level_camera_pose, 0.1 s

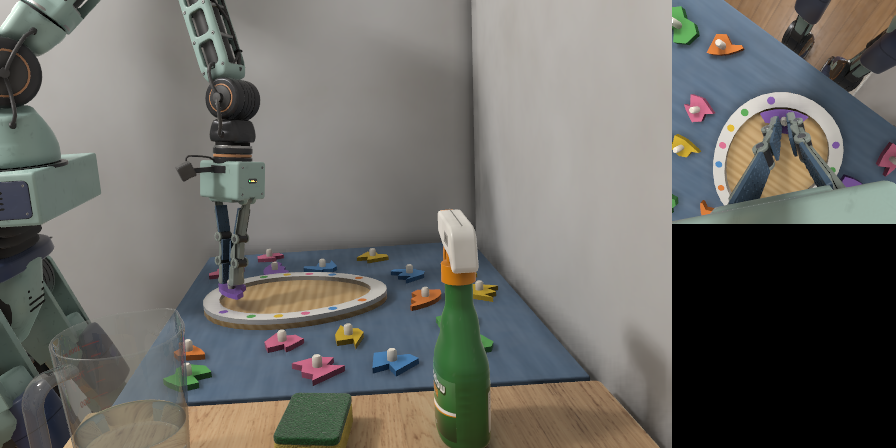R -193 301 1068, -9 99 -11, -77 0 64, 12. Base. Camera 373, -1 21 98, 100 6 0
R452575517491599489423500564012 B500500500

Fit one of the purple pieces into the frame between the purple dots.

R452578517491599489423500564000
